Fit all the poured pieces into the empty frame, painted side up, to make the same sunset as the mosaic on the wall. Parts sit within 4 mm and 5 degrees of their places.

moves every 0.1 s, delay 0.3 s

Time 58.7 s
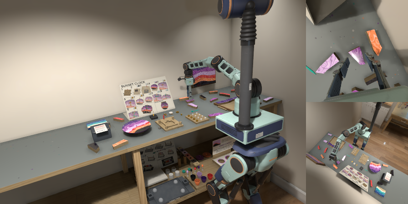C519 R567642689501599510495490599060e610561607

hold
R500506501
R500513501
R500516501500500499500
R500515500
R500510500
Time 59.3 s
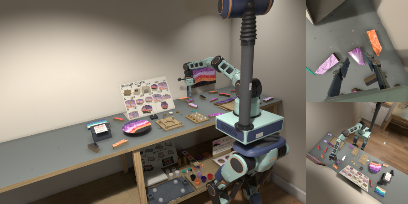C519 R567643690501599510495490599060e610561607

R500505500
R500502500
R500501500500500500460
R500500500500500500460
R500500500500500500460
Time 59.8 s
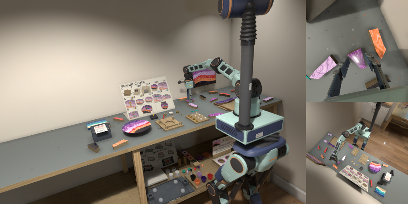C519 R567649690501599511495490599060e610565607

R500500500500500500460
R500500500500500500490
R500500500500500500490
R500500500500500500490
hold
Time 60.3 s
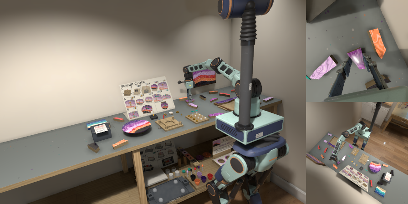C519 R567649690501599511495490599043e610565607

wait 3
R500494500
R501487499e504494499
R506474496500499500500e511485498
R512465492500498500500
R526469482500497500500
R539481473499495501500
R547492467499494501500
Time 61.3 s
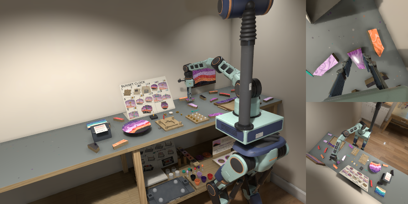C519 R568643689501599511494489599043e612561607

R547498466499494500500e551469478
R546500466499494500500
R547500467498494500500
R547500468498494500500
R547500467499495500500
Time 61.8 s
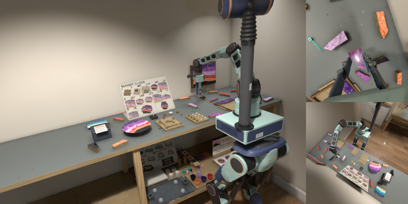C519 R588634676500599512486488598043e636540598

R547500467500495500500e535483469
R547501467499495500500
R545505470499495500500
R540510472499496500500
R526515481
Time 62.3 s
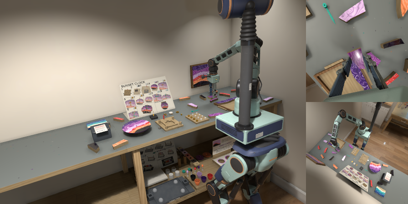C519 R614634659499599511475489596043e657528583

R512517491
R503513498
R501506500
hold
R500500500
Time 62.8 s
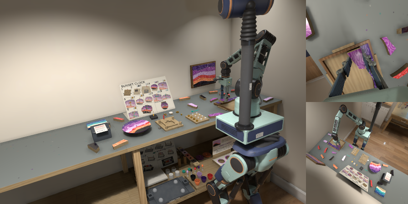C519 R632639648498599511470489595043e668526573

hold
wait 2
R500501501500499500500
R501502502501498500500
R501504501
R500505500
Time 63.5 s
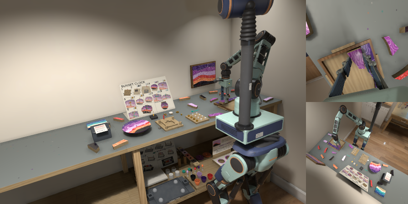C519 R632642647499599510470490595043e668526573

R500505500
R500505500
R500506500
R500506500e503505502
R499504501
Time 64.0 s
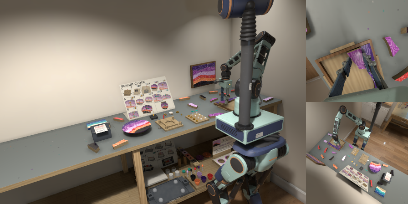C519 R632644648498599511468489594043e668527574

R498502501
R498501501
R499501501
R500501501
hold
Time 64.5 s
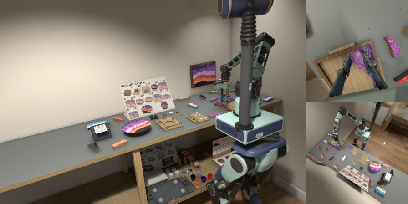C519 R632646648498599511468489594043e669529575

hold
hold
R500500500500500500510
R500500500500500500508
hold
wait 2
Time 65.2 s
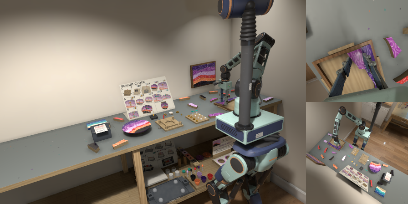C519 R632647648498599511468489594043e669529576

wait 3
R500494500
R499487498
R494478490
R487474480498501500508
R478480467497501499500
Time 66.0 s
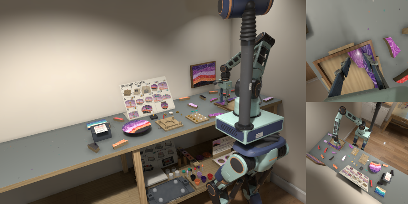C519 R631645648498599511468489594051e669529575

R472492457497502500500
R470499453496502500500e487481486
R469501452495502500500e486484489
R469502452495502500500e483485490
R469502452496502500500e482485490
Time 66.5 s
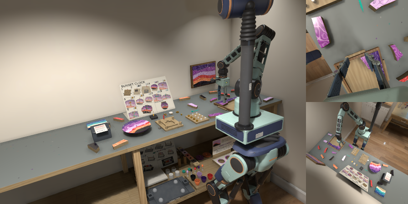C519 R623636635499600509470492595059e663518567

R470503453496502500500e482487492
R472505457e483490495
R480509470498501500500e488496501
R489512482e493501507
R495509494e498503507
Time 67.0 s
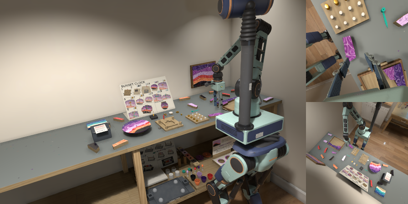C519 R606637606500600502474498597059e654508560

R497504498e500502504
Re501501501
hold
hold
hold
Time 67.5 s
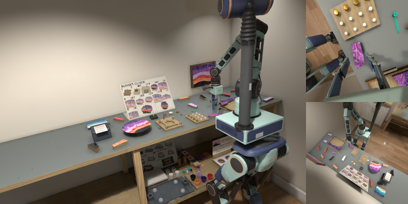C519 R601641599501600501475500597059e649508562

hold
R500507501
R500513502499501501500
R500515502
R500513501
R499510500
R500505500
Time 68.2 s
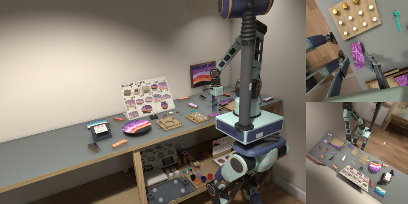C519 R601644600500600500475500597059e650509564

hold
hold
R500500500500500500460
R500500500500500500460
R500500500500500500460
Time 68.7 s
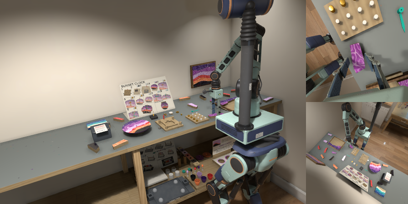C519 R601648600500600499476500597059e649512568

R500500500500500500460
R500500500500500500490
R500500500500500500490
R500500500500500500490
hold
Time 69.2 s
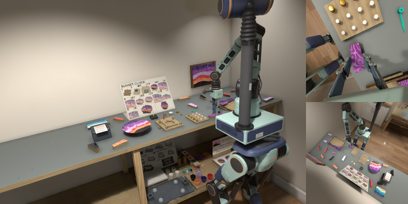C519 R601648600500600499475500597043e649511568

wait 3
R500495500
R501487500500502500500
R505474504500509500500
R511465510500519499500
R525470522500531499500
R537482533500541500500
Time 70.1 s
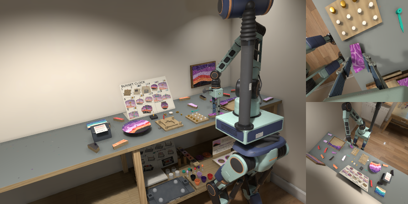C519 R601646600500600500477500597042e649510566

R543493538500547500500e508504502
R542498538500549499500
R540500536500549499500
R539500534501549499500
R538501533501548499500
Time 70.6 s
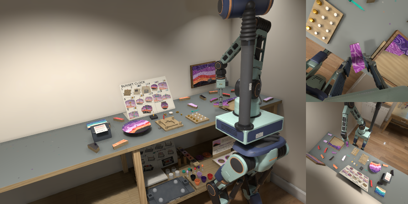C519 R614633611500600500529501596042e651506557

R538500533501549499500e503510515
R537500533500548499500e504512516
R537500533500548499500e503513518
R538501534501549499500e503514519
R540501535501549499500e503517520
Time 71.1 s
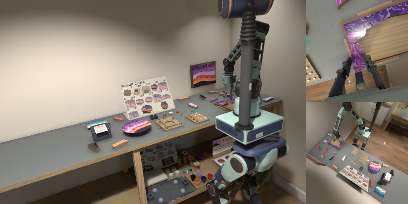C519 R637633633499600500597501525042e653510564

R543500537501548499500e504521523
R544501539501547499500e505525525
R542506537501541499500e506529526
R537511531501533499500e507531524
R524516521501520499500
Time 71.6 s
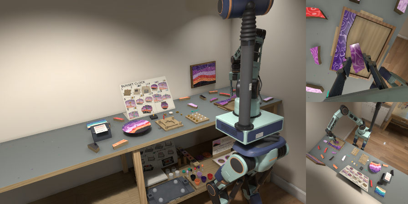C519 R658633652500600500579500438042e655520576

R511518510501508499500
R503512503
R501505501
R500501500
hold
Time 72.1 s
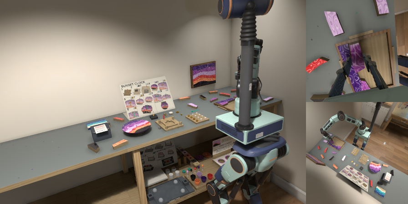C519 R673640666500600500539500408042e658534587

hold
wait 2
R499500501
R499501503
R499502504
R499503503
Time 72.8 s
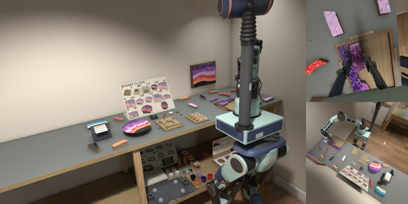C519 R673641667501600501539500408042e658535587

R500505501501499500500
R500506500
R500505500
R500505500
R500505500
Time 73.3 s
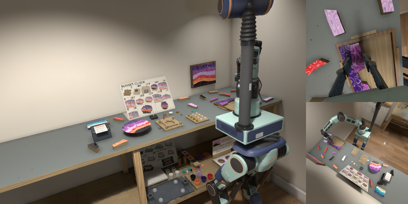C519 R673642668501600501540501408042e658536588

R500504501
R501502502
R501501502
R500501501
hold
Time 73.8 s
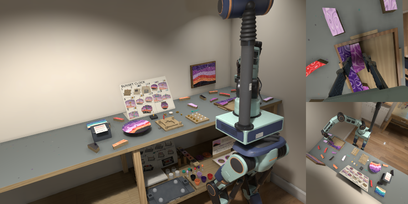C519 R673645668501600501540501408042e658537589

hold
hold
R500500500500500500510
R500500500500500500508
hold
hold
